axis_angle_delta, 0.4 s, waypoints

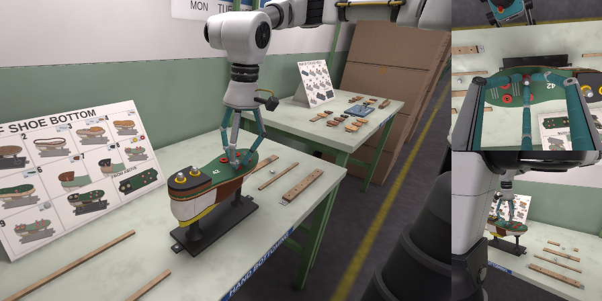R 442 18 190, 0 0 -100, 76 65 0, 20, tips 0 -17 199, 14 8 199, -14 8 199. Base. Camera 242 495 482, 39 -80 -45, -89 -46 5

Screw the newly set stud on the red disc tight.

position: 0.0 0.0 0.0; rotation: -0.02 0.02 1.00 17.3; gripper: 1.0; thumb: 0.0 0.7 0.0; index: -0.2 -0.1 0.0; middle: 0.4 -0.2 0.0
base: 0.0 0.0 0.0
